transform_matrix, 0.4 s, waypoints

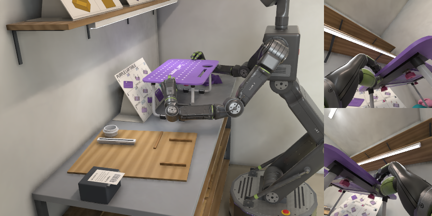R 551 -255 223, 34 94 -3, 8 0 100, 2, tips 15 34 125, 27 51 124, 7 52 124, -10 43 56, -22 42 51. L 553 241 224, 33 -94 -3, -8 0 -100, 3, tips 15 -35 125, 24 -51 124, 7 -53 124, -10 -43 56, -22 -42 51. Base. Camera 33 1855 742, 31 -88 -36, -95 -32 -5
right matrix: -0.938 0.082 0.338 0.551 0.339 -0.001 0.941 -0.255 0.077 0.997 -0.027 0.223; gripper: 0.002; thumb: 0.015 0.034 0.125; index: 0.027 0.051 0.124; middle: 0.007 0.052 0.124; ring: -0.010 0.043 0.056; little: -0.022 0.042 0.051
left matrix: -0.940 -0.080 0.331 0.553 -0.332 0.001 -0.943 0.241 0.075 -0.997 -0.027 0.224; gripper: 0.003; thumb: 0.015 -0.035 0.125; index: 0.024 -0.051 0.124; middle: 0.007 -0.053 0.124; ring: -0.010 -0.043 0.056; little: -0.022 -0.042 0.051
base: 0.000 0.000 0.000

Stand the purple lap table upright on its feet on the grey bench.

right matrix: -0.943 0.018 0.333 0.533 0.333 -0.003 0.943 -0.253 0.018 1.000 -0.003 0.217; gripper: 0.000; thumb: 0.026 0.078 0.099; index: 0.019 0.035 0.115; middle: 0.004 0.035 0.114; little: -0.021 0.041 0.051
left matrix: -0.943 -0.008 0.332 0.536 -0.332 -0.002 -0.943 0.241 0.008 -1.000 -0.001 0.221; gripper: 0.000; thumb: 0.026 -0.078 0.100; index: 0.019 -0.036 0.116; middle: 0.005 -0.037 0.115
